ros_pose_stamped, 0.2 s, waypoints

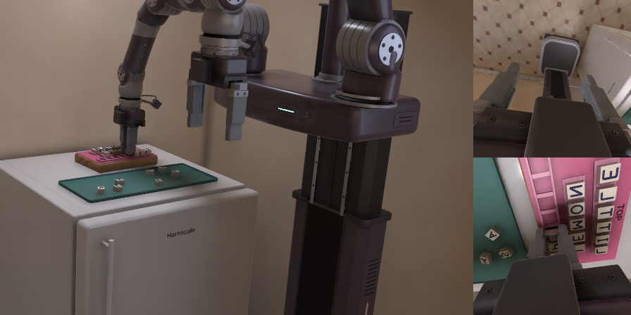R 70 -649 59, 0 0 -100, 7 -100 0, 20. L 391 134 321, 0 0 -100, 0 -100 0, 94. Base. Camera 1075 960 554, -65 -72 -26, -76 65 8
right_pose: {position: {x: 0.0698, y: -0.6489, z: 0.0593}, orientation: {x: 0.999, y: 0.035, z: -0.001, w: 0.002}}
right_gripper: {position: 0.0197}
left_pose: {position: {x: 0.3911, y: 0.1337, z: 0.3208}, orientation: {x: -1.000, y: 0.000, z: 0.001, w: 0.001}}
left_gripper: {position: 0.0940}
base: {forward: 0.0000, left: 0.0000, turn_left: 0.000}

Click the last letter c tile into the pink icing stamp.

right_pose: {position: {x: 0.0691, y: -0.6490, z: 0.0532}, orientation: {x: 0.999, y: 0.036, z: -0.001, w: 0.005}}
right_gripper: {position: 0.0000}
left_pose: {position: {x: 0.3909, y: 0.1338, z: 0.3208}, orientation: {x: -1.000, y: 0.000, z: 0.001, w: 0.000}}
